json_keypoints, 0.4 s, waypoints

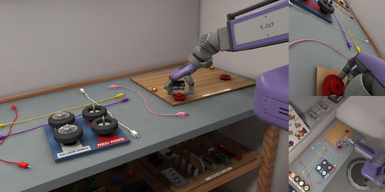R 594 -5 22, 0 0 -100, 63 78 0, 16, tips 17 23 104, 17 72 105, 6 36 86, -9 31 78, -18 32 70. Base. Camera -196 693 447, 77 -52 -37, -57 -82 -3
{"arm": {"points": [594.2, -4.7, 142.5, 583.0, -18.8, 22.5, 605.9, 9.3, 22.5], "thumb": [17.3, 22.8, 104.5], "index": [17.0, 72.3, 105.3], "middle": [6.0, 35.8, 86.3], "ring": [-8.5, 31.3, 78.4], "little": [-18.2, 32.1, 70.1]}, "base": [0.0, 0.0, 0.000]}

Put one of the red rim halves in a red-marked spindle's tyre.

{"arm": {"points": [594.2, -4.5, 140.4, 585.3, -16.0, 20.4, 603.9, 6.8, 20.5], "thumb": [17.3, 28.0, 103.9], "index": [17.0, 68.1, 104.9], "middle": [5.8, 36.0, 86.6], "ring": [-8.5, 31.3, 77.4], "little": [-18.0, 32.2, 70.5]}}
